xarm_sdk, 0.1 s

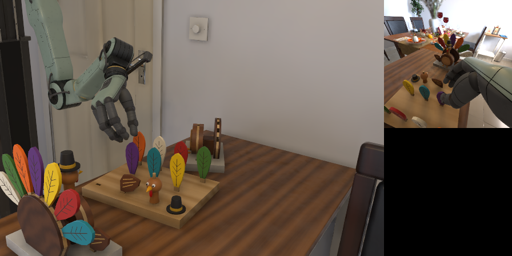R 548 -332 153, 47 -16 -87, -26 -97 4, 28, tips 19 32 148, 31 80 150, 8 80 150, -13 49 80. Camera 925 -1183 477, -22 92 -32, 97 24 4
arm.set_servo_cartesian([548.1, -332.5, 153.4, 177.6, -29.7, -13.6])
arm.set_gripper_position(210)
arm.move_thumb(19.0, 32.2, 148.2)
arm.move_index(31.1, 79.8, 149.7)
arm.move_middle(8.2, 79.7, 149.8)
arm.move_ring(-13.4, 48.6, 79.6)

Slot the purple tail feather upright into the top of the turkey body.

arm.set_servo_cartesian([549.1, -332.4, 146.3, 177.5, -29.6, -13.5])
arm.set_gripper_position(188)
arm.move_thumb(19.0, 34.2, 148.2)
arm.move_index(31.1, 76.8, 149.7)
arm.move_middle(8.2, 75.7, 149.8)
arm.move_ring(-13.3, 48.6, 79.8)
